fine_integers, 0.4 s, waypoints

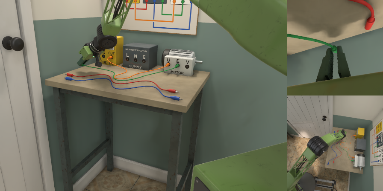R 1143 264 42, 61 44 -66, -58 81 0, 12. Base. Camera -90 436 336, 86 -37 -35, -39 -92 3
114263,26401,4215,-7049,21972,3257,1196,0,0,0

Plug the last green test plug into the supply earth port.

111853,16387,7639,-1609,22309,813,0,5,1,2
